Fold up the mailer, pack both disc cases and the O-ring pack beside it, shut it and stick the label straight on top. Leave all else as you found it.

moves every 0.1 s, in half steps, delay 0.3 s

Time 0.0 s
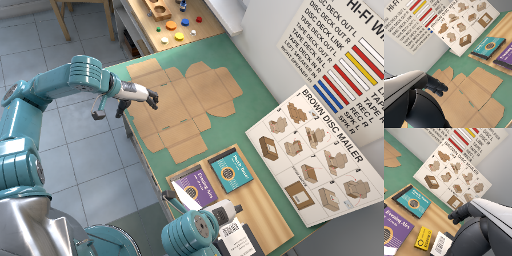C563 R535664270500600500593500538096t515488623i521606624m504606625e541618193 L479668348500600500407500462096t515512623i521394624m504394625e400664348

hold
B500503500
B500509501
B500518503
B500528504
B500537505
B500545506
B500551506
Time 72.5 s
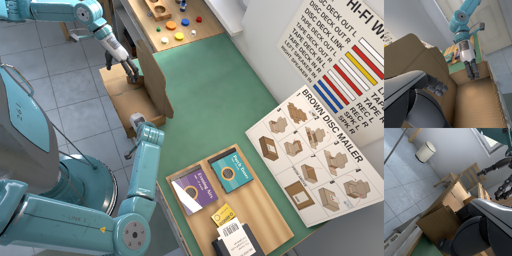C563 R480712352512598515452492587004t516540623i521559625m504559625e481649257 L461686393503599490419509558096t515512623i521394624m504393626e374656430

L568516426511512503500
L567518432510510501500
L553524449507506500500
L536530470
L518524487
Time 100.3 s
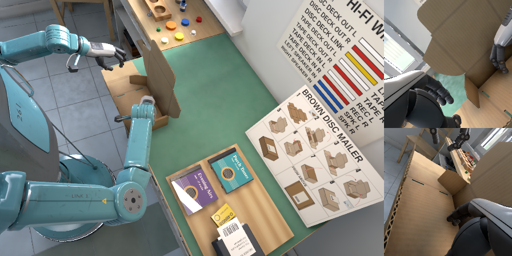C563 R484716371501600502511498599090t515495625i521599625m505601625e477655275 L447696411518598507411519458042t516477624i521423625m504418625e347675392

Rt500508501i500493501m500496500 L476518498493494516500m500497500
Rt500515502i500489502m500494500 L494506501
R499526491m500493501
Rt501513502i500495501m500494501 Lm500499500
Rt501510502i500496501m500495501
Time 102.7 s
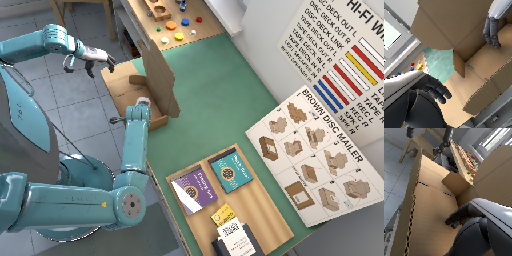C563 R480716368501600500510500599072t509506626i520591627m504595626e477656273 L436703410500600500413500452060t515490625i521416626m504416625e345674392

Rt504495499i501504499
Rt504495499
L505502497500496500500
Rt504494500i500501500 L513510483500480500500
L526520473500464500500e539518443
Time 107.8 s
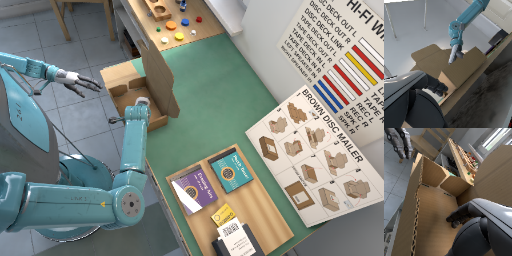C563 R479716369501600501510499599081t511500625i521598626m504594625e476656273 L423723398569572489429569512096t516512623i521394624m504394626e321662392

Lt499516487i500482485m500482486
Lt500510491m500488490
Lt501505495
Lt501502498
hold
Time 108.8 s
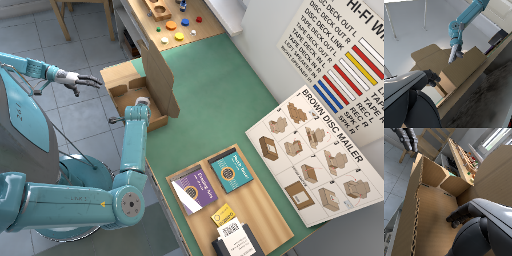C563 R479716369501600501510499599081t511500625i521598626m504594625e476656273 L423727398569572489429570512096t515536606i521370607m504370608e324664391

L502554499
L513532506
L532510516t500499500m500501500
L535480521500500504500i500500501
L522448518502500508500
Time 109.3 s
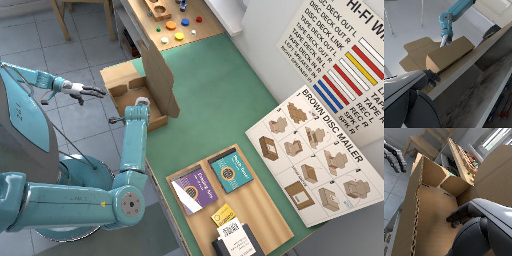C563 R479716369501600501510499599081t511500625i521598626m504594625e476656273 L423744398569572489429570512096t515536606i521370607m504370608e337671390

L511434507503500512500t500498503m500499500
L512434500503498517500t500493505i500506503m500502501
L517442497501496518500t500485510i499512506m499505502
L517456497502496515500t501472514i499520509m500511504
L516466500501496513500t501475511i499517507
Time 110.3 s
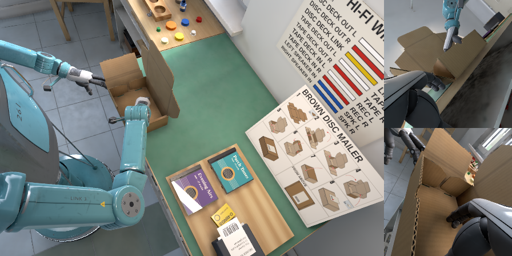C563 R479716369501600501510499599081t511500625i521598626m504594625e476656273 L433724402553585493416553510095t516500624i520396618m504386615e327659408

L514474496500496512500t498526495i501494503m500506508
L513474495501496513500t499523497m500508507
L513476495503496512500i501493501m500502504
L515476494502496511500t500506499i501497499m500505501e527482540
L515476494501496509500t500499500i501501501e526484533
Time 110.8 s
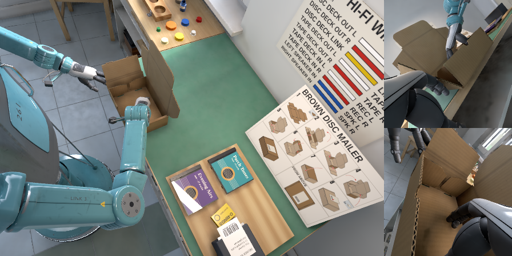C563 R479716369501600501510499599081t511500625i521598626m504594625e476656273 L435718401544589496411545507072t517486626i520406625m504394621e329654418

L514474492500496507500m500501500e523490524
L517466490500496507500t500495500i500503500m500504500e522492522
L522456485501498506500t500494501i500502500m500503500e526492522
L521444481501500506500t500482502i500509501m500507500e528486525
L518434478500502507500t501469500i500518500m500511500
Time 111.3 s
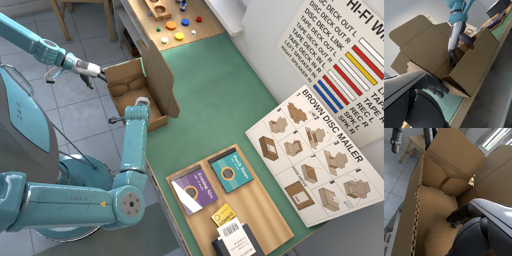C563 R479716369501600501510499599082t511500625i521598626m504594625e476656273 L438711399536593499407536504092t516507624i521400626m504399625e336650427

L517430477500504507500t500480500i501511500m500508500
L518428476500506507500t500489499i501505499m500506500
L516452468500502500500t499521499i502481498m500495500
L514486455499496487500i502477497m500494500
L513512446499490478500i503477497
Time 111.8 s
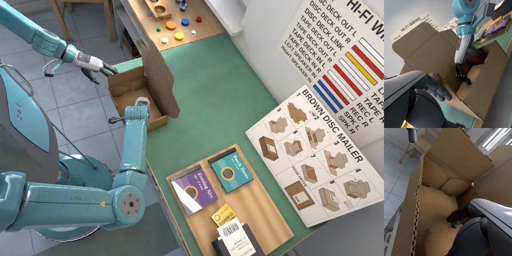C563 R479716369501600501510499599082t511500625i521598626m504594625e476656273 L443694394529596499404529503049t516479625i519421627m504411625e345646435

L515520445499488478500i503486497
L519528452500490484500
L524534461499494491500i502498500
L533532481501496497500t500501500i501502501e523532468
L542522501i499508502
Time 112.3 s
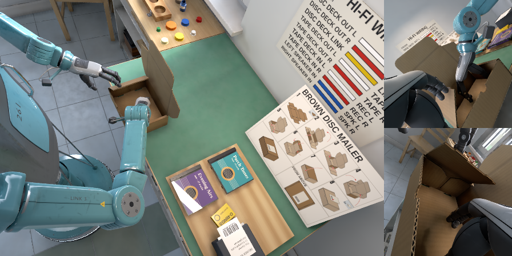C563 R479716369501600501510499599082t511500625i521598626m504594625e476656273 L447692383541591501409541498085t515501624i521396623m504405625e343660420

L546518515500500507500i498509502m500499500
L541522516497500515500
L531528514499498522500i499504501
L519534510498496529500
L507534505498488529500i500501500m500500501
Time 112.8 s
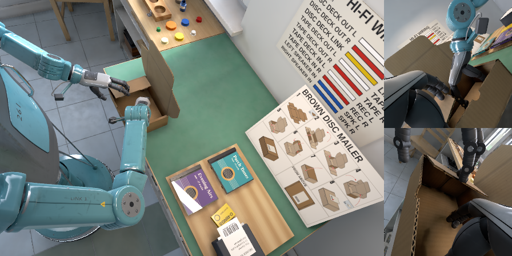C563 R479716369501600501510499599081t511500625i521598626m504594625e476656273 L456699381541591502409541495083t515502624i522402625m504405625e353665417

L500534504497478523500
L499532505497472518500
L498532508498470517500
L498524508498478513500
Lm499502500
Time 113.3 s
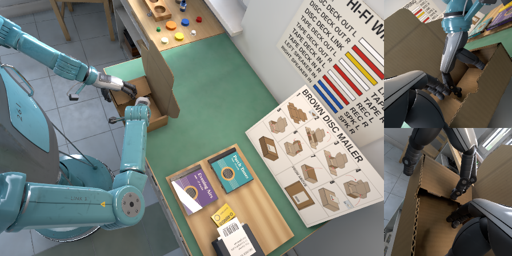C563 R479716369501600501510499599081t511500625i521598626m504594625e476656273 L459706382522597503404522486083t515502624i521405625m504404625e361668415

hold
Lm499503500
hold
Lt500504500i500496500m499499500
L493506504500506500500
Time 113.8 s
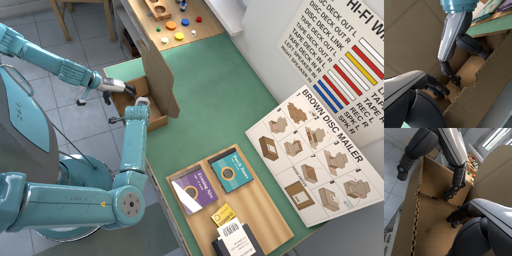C563 R479716369501600501510499599081t511500625i521598626m504594625e476656273 L458711384514599504405514472083t515502624i521405625m504403625e363671410

L484508509501516502500
L478508515499530503500t500503500i500497500m499496500e483466558
L479506519499544505500t500501500i500499500m499500500
L483504523499554505500
L492502526500560507500t500497500i500504500m500505500
L499502526499562505500t500496500i500504500m500506500
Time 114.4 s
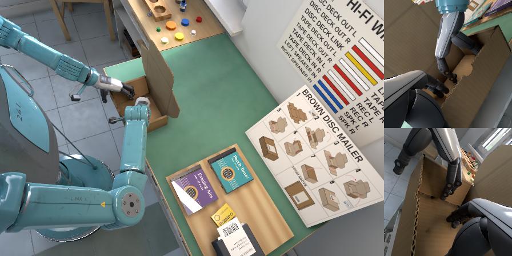C563 R479716369501600501510499599081t511500625i521598626m504594625e476656273 L454712386513599502401513492095t515507624i521399625m504397625e360664420

L507502524500558504500t500495501i500503501m500503501
L510502522499552503500t500495501i500502501
L513502518499546503500t500494501i500504501m500504501
L513500515499542503500i500504500
L514500513499538503500
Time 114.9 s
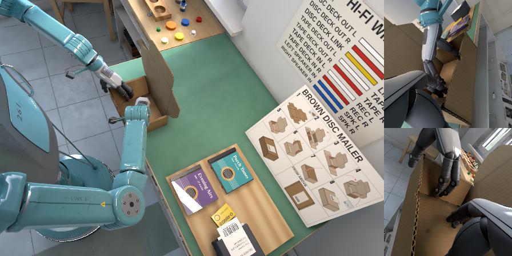C563 R479716369501600501510499599081t511500625i521598626m504594625e476656273 L453712392508600497410509543086t515502625i521404626m504399625e367648437

L512502509501532502500
L512502505501530502500t500499500i500501500m500502500
L513502502501528502500t500498500
L513504502501526502500
L512504500501522502500i500502500m500501500
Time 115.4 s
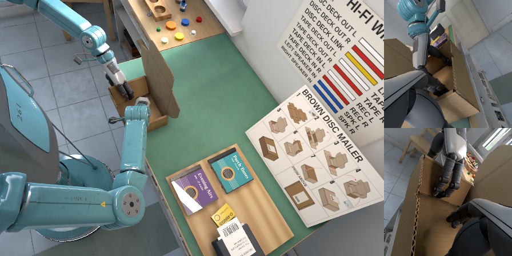C563 R479716369501600501510499599081t511500625i521598626m504594625e476656273 L456712394506600495429508570078t515497626i521407626m504402626e376641441

L511502498501520502500m500501500
L509502499500518500500t500499500m500501500
L507504500500516500500m500501500
L504504500500512500500i500502500m500501500
L503504501501508502500m500501500
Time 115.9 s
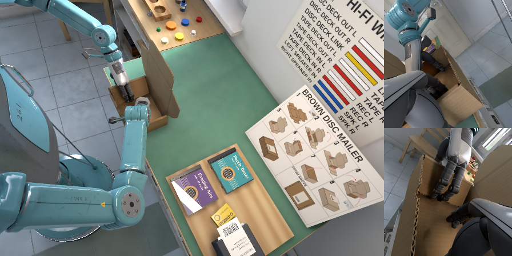C563 R479716369501600501510499599081t511500625i521598626m504594625e476656273 L458712394504600494445507583074t515495626i521408626m504404625e382642439

L501504506501506502500t500499500m500501500
L500504507500504500500m500501500
L498502508500502500500i500502500m500501500
L496504509m500501500
L497504511i500503500
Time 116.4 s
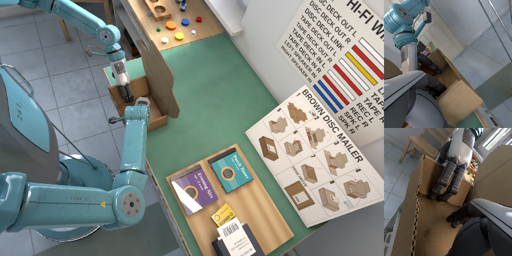C563 R479716369501600501510499599082t511500625i521598626m504594625e476656273 L459713395503600494452507587073t515494626i521408626m504405625e384642438

L497502511t500499499
hold
L499500503t500499500i500505501m500501500
Lt500498500i500506500m500503500
Lt500497500i500507500m500503500
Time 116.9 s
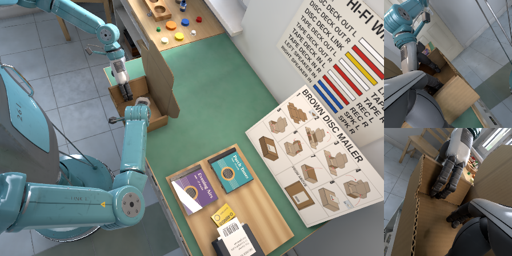C563 R479716369501600501510499599082t511500625i521598626m504594625e476656273 L458713397503600494452507587072t515493625i521408625m504406625e383642439

Li500506500m500503500
Lt500497500i500505500m500503500
Lt500497500i500506500m500503500
Li500506500m500503500
Lt500498499i500506500
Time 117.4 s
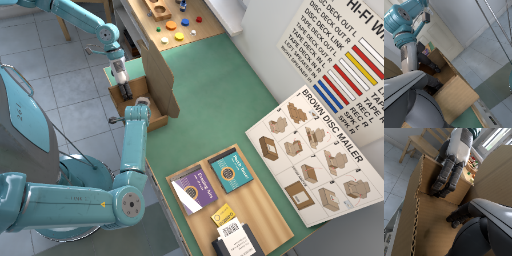C563 R479716369501600501510499599082t511500625i521598626m504594625e476656273 L458713397503600494452507587066t515490625i521411625m504409625e383642439

Lt500497499i500507500m500503499
Lt500497499i500507500m500504499
Lt500497500i500508500m500504500
Lt500496500i500508500m500504500
Lt500495500i500508500m500504500
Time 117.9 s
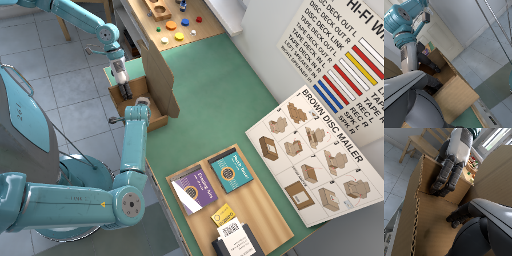C563 R479716369501600501510499599081t511500625i521598626m504594625e476656273 L458713397503600494452507587057t515486624i521415625m504413625e383642439

Lt500494500i500509500m500505500
Lt500493499i500510499m500505500
Lt500492499i499510499m500505500
Lt500492498i499511498m500506499
Lt500492498i499512498m500506499
